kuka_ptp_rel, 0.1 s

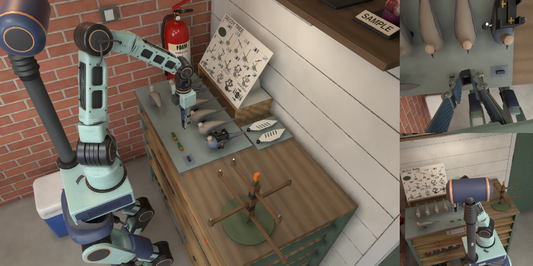R joints -62 21 -48 118 21 49 -7, 413 145 129, 1 1 -100, 15 -99 -1, 21. Torso joints 328. Base. Camera 35 -785 1092, 30 63 -72, 90 -43 0

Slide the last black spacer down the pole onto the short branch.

PTP_REL {A1 1.17, A2 -2.03, A3 -1.29, A4 -0.23, A5 -2.03, A6 1.58, A7 -0.93}
GRIP(0.0)
